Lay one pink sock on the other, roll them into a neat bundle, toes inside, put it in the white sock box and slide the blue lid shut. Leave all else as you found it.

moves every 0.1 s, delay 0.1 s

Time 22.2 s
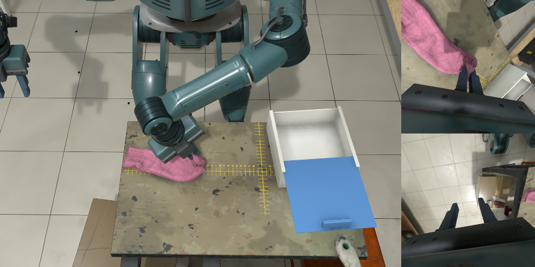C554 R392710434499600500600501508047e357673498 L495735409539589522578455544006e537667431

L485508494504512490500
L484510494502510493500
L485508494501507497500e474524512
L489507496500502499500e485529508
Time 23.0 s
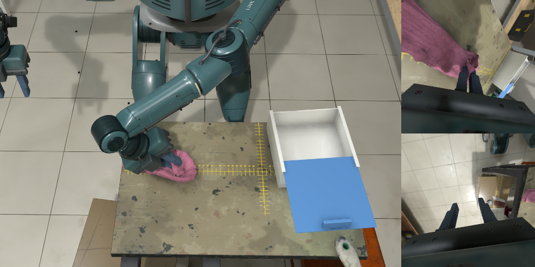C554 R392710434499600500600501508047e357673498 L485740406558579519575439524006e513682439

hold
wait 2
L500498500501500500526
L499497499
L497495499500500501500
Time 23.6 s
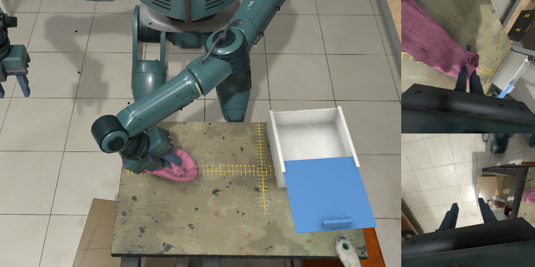C554 R392711434499600500600501508047e357673498 L486740405558579519575439524013e513682439

L495494499499501502500
L492492497498500505500
L489491496497500508500
L491487496496500513500
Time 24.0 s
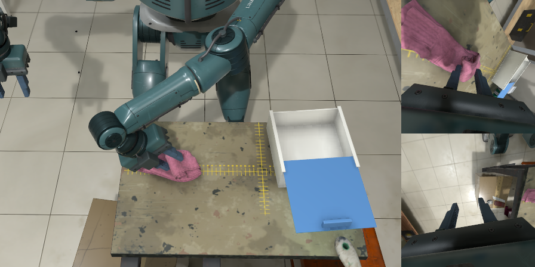C554 R392711434499600500600501508047e357673498 L483737405555582518578442525032e513680438

L494483497494500518500
Re501500500 L502484500493499521500e556477482
L508488502493499523500
L517493503492498526500
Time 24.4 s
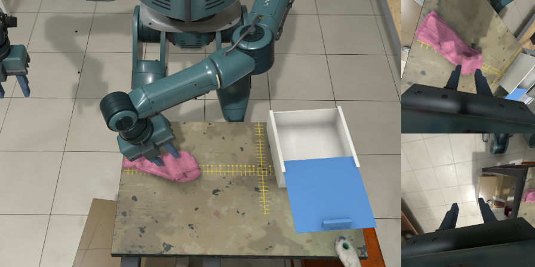C554 R392711434500600500600500508047e357673498 L481731404534594510589465529032e529673432

L523495502491498528500
L526497502492498527500
L524500502493499522500
L515501501496499513500
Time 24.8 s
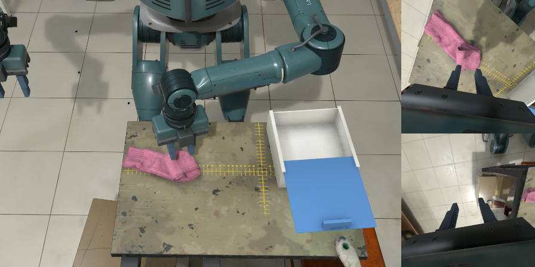C554 R392710434500600500600500508047e357673498 L490728404495600498594506533032e563672431

L505501501
hold
hold
L497507503500498501531
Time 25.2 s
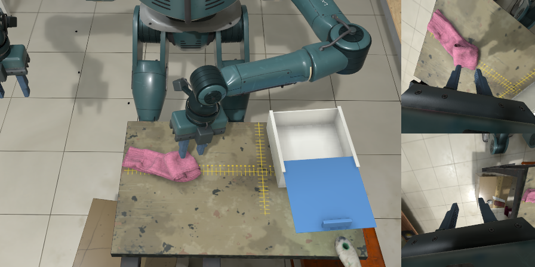C554 R392711434500600500600500507047e357673498 L493728405483598494593518533032e573675433

L493514506499497502500
L493521508499496502500
L494524507500497502500
L496525503500498501500
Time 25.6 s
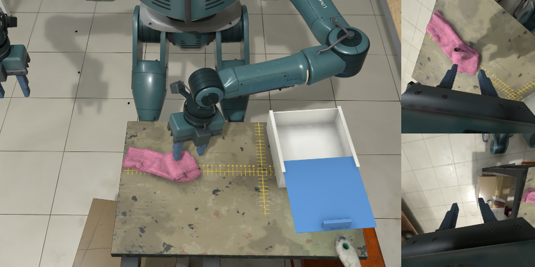C554 R392711434499600500600501508047e357673498 L491734407481598492591520537052e573678434

L498524502
L499518501
L500512500
L500506500
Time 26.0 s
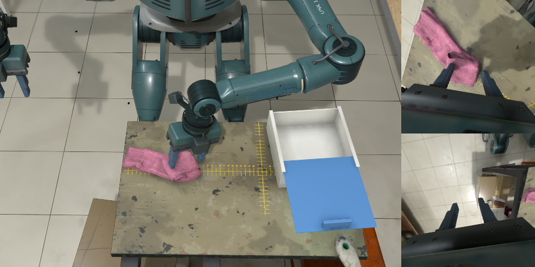C554 R392711434499600500600501508047e357673498 L490743408481598492590521539063e572683434

hold
hold
L497503499500500500460
L494503497500500500460
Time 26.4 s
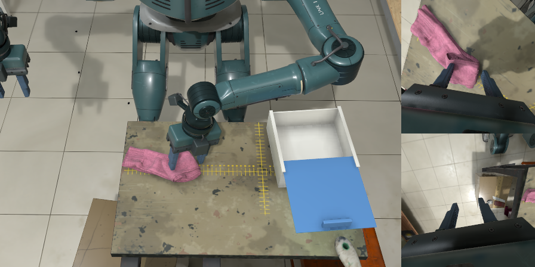C554 R392710435499600500600501508047e357673498 L490744408481598492590520539061e571683434

L491503496500500501460
L490502496500500501490
L491502496500500500490
L492502497500500500490
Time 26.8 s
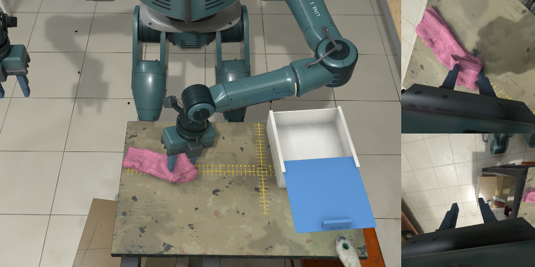C554 R392710435499600500600501508047e357673498 L487745406480598492590521538042e569684433

L494502498500500500490
L496502498500500500490
L498502499500500500490
L500503500501500499490
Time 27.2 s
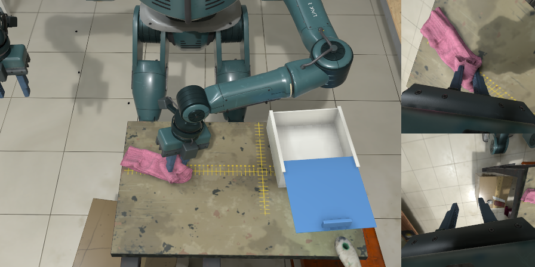C554 R392710435499600500600501508047e357673498 L484744405480598491590522538019e566684432

L501503500501500499491
L502504501501500499493
L502504501
hold
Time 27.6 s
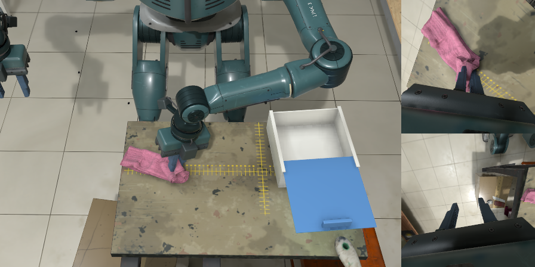C554 R392710435499600500600501508047e357673498 L484744405480598492590522538009e566684432

L503503500
L510501500501500498497
L518498499501501496500
L520493498503503491500
L515486498505505486500
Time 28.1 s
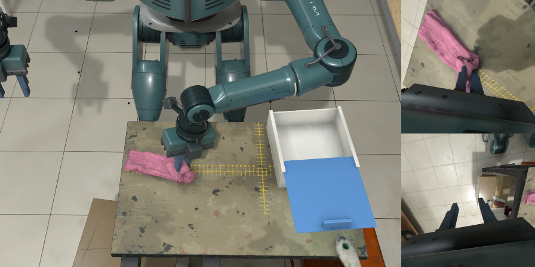C554 R392710434499600500600501508047e357673498 L490743405486599494592515537008e568682432

L505482500506509481500
L496482502506512478500
L491483503506515477500
L489486503504517478500
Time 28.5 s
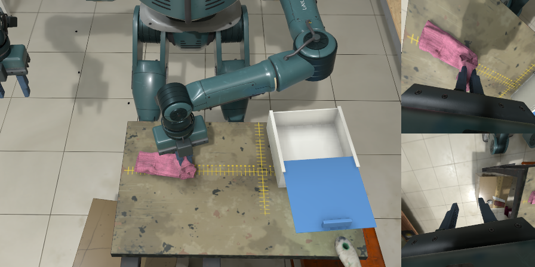C554 R392710434499600500600501508047e357673498 L490736405511599502596489524008e556676430

L490491502502520480500
L491496502500522482500
L490500502499523484500
L488503502499523487500
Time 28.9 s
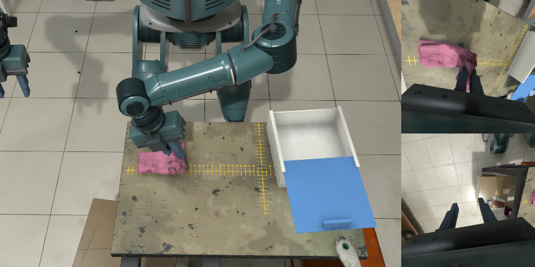C554 R392710434499600500600501508047e357673498 L485733406542591494590458490008e532671431

L486507503499523490500
L485511504498520493500
L486511504498513496500
L489508503
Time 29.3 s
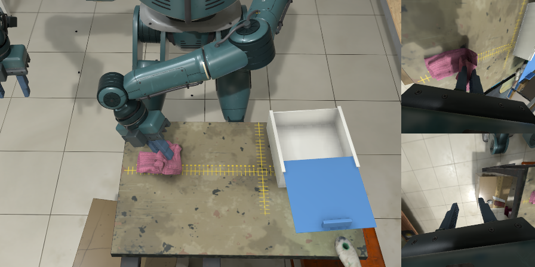C554 R392710434499600500600501508047e357673498 L479736408548585481579448469008e524671433

L494504501500501500500
hold
hold
hold
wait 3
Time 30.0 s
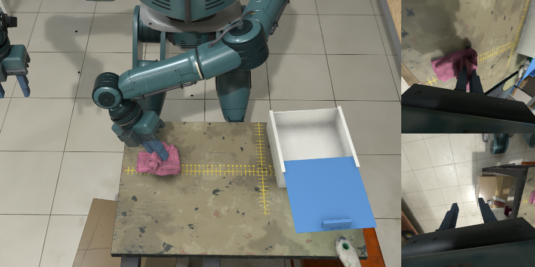C554 R392711434499600500600501508047e357673498 L477738408548585479579448467008e521672434

L499499500500500499534
L498497501
L497495502501500501500
L496492502501500502500
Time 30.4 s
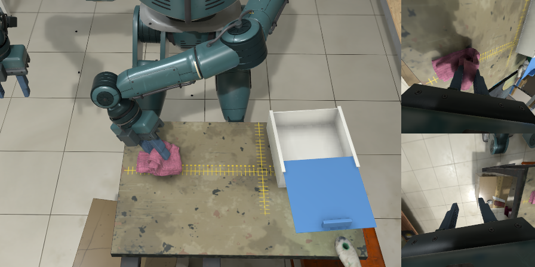C554 R392711434499600500600501507047e357673498 L477737408549585480578447467027e521672435

L494489502501500504500
L492487503503500506500
L494484502505500511500
L497482501506500515500
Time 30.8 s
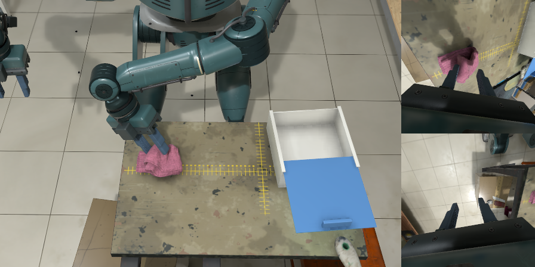C554 R392711434499600500600501508047e357673498 L474732409542589483582455465042e522670434

L502483499507498518500
L507487497508495520500
L515492493509493523500
L521495490509492525500
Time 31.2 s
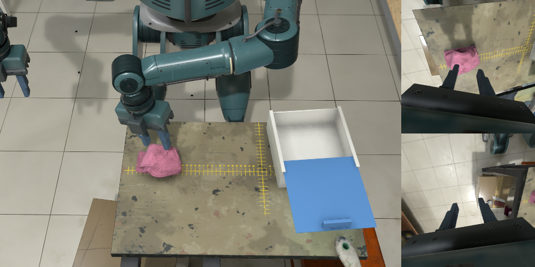C554 R392711434500600500600500508047e357673498 L477725408511599496594488467042e543669430

L524499490507492524500
L522501491506493519500
L513501494504496511500
hold
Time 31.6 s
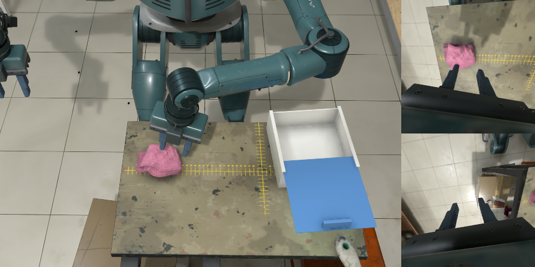C554 R392710434500600500600501508047e357673498 L485725404484599504596516476042e561674431

L500500500
hold
hold
L497505503500492500522
L494510506500483501500
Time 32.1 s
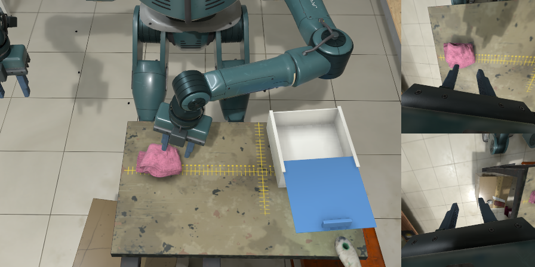C554 R392711434499600500600501508047e357673498 L485725404483598504596518477042e563675431

L493514509500478502500
L493515509500477502500
L494519507500481502500
L495524505500488501500
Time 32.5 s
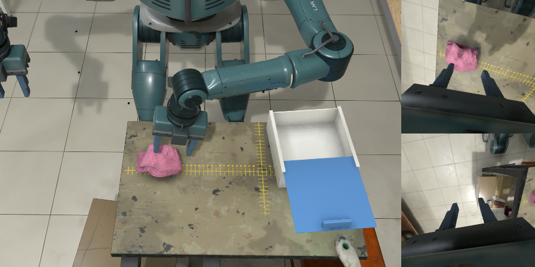C554 R392710434499600500600501508047e357673498 L482730407480598499598520505064e564678431

L497526503500495501500
L498526502
L500522501500500500500
L500515501
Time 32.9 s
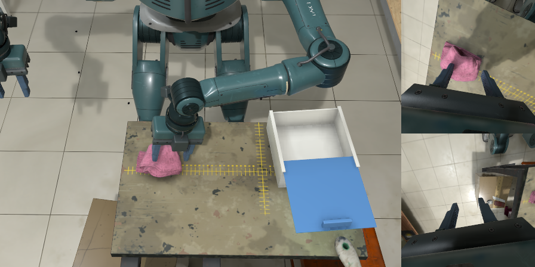C554 R392711434499600500600501508047e357673498 L481741409479598497596521516064e564683432

L500507500
L500503500
hold
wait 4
L497503500500500500460
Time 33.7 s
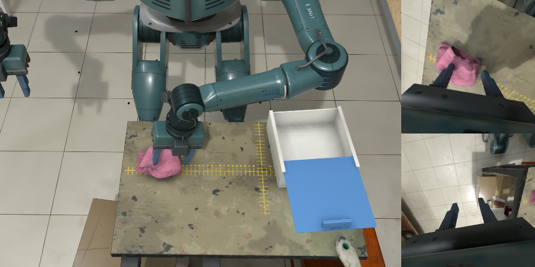C554 R392711435499600500600501508047e357673498 L481744409479598496596521516064e564685432

L494502499500500500460
L491502498500500500460
L490502499500500500490
L491503499501500500490
